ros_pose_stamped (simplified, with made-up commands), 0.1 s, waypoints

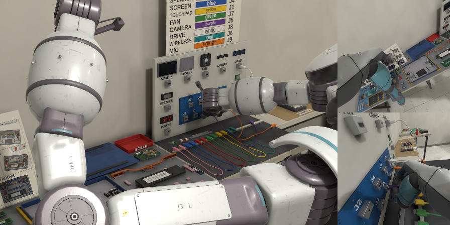R 1032 -432 68, 67 -7 -74, -10 -99 0, 0, tips 23 44 132, 28 71 136, 9 56 79. L 607 461 483, 0 0 -100, -100 0 0, 119, tips 21 14 152, 30 -130 154, 6 -130 154. Base. Camera -397 959 887, 72 -58 -38, -63 -78 1
right_pose: {position: {x: 1.0324, y: -0.4319, z: 0.0683}, orientation: {x: 0.932, y: -0.047, z: 0.358, w: 0.019}}
right_gripper: {position: 0.0000}
right_thumb: {thumb_x: 0.0226, thumb_y: 0.0439, thumb_z: 0.1319}
right_index: {index_x: 0.0275, index_y: 0.0713, index_z: 0.1360}
right_middle: {middle_x: 0.0088, middle_y: 0.0558, middle_z: 0.0789}
left_pose: {position: {x: 0.6070, y: 0.4607, z: 0.4831}, orientation: {x: -0.707, y: 0.707, z: -0.001, w: 0.000}}
left_gripper: {position: 0.1190}
left_thumb: {thumb_x: 0.0215, thumb_y: 0.0137, thumb_z: 0.1519}
left_index: {index_x: 0.0299, index_y: -0.1297, index_z: 0.1536}
left_middle: {middle_x: 0.0058, middle_y: -0.1302, middle_z: 0.1545}
base: {forward: 0.0000, left: 0.0000, turn_left: 0.000}

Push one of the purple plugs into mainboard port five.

right_pose: {position: {x: 1.0389, y: -0.4304, z: 0.0670}, orientation: {x: 0.927, y: -0.076, z: 0.366, w: 0.018}}
right_gripper: {position: 0.0007}
right_thumb: {thumb_x: 0.0273, thumb_y: 0.0617, thumb_z: 0.1239}
right_index: {index_x: 0.0309, index_y: 0.0522, index_z: 0.1244}
right_middle: {middle_x: 0.0088, middle_y: 0.0552, middle_z: 0.0785}
left_pose: {position: {x: 0.6089, y: 0.4607, z: 0.4822}, orientation: {x: -0.707, y: 0.707, z: 0.000, w: 0.000}}
base: {forward: 0.0001, left: -0.0001, turn_left: 0.000}
